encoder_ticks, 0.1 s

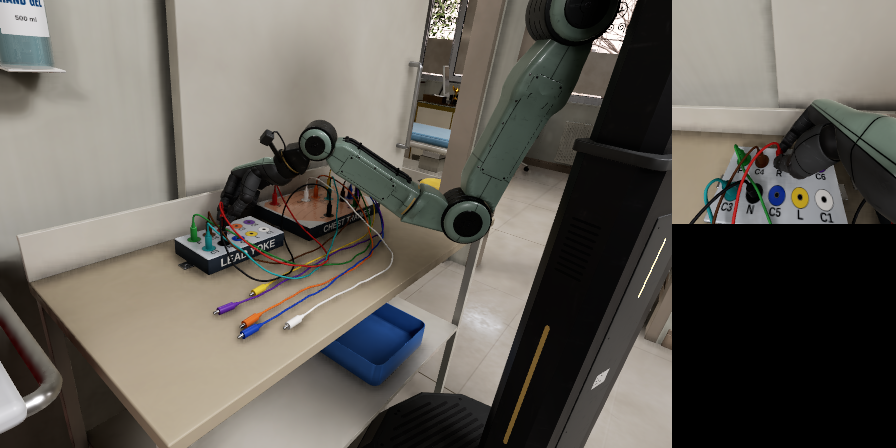R joints -54 8 109 -6 -71 59, 422 497 71, -11 57 -81, 99 12 -5, 0, tips 18 44 149, 21 70 151, 8 54 75, -13 51 67. Torso joints 608. Base. Camera -378 748 424, 76 -51 -40, -52 -85 9
1437,2143,3293,1979,1242,2724,0,18,44,149,21,70,151,8,54,75,-13,51,67,608,0,0,2048

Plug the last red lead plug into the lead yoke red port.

1437,2143,3289,1978,1243,2724,0,21,63,143,25,50,144,8,54,75,-13,50,68,608,0,0,2048
